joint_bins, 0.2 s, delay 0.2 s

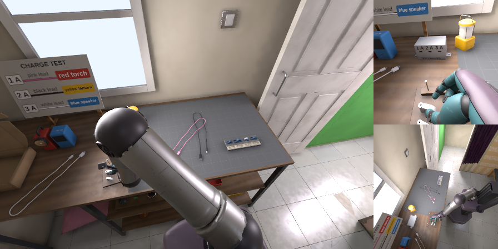R joints -45 53 -3 110 19 -36 51, 488 377 64, 16 64 -75, 97 -23 0, 11, tips 15 28 124, 15 65 125, 7 43 74, -10 41 66, -21 39 60. Torso joints 698. Base. Camera 19 135 803, 65 -18 -74, -26 -97 0

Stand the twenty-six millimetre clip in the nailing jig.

127 132 128 124 130 128 127 28 128 128 128 128 128 128 128 128 128 128 128 128 128 128 128 128 128 128 128
